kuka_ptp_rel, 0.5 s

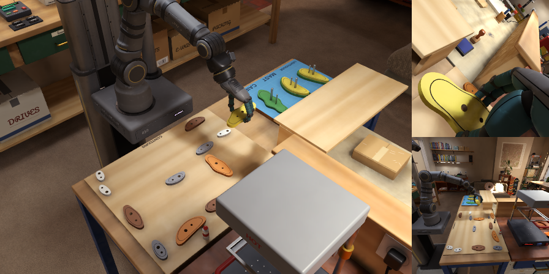R joints -87 11 -80 105 11 37 1, 508 100 164, 0 -1 -100, 100 6 0, 46, tips 13 9 104, 18 68 105, 3 68 105. Torso joints 481. Base. Camera 1124 -552 916, -56 47 -69, 66 75 -2

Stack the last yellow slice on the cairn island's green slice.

PTP_REL {A1 15.91, A2 3.92, A3 23.78, A4 -6.50, A5 20.63, A6 5.04, A7 -32.65}
GRIP(31.3)
SET_thumb({thumb_x 0.0, thumb_y -1.8, thumb_z 1.1})
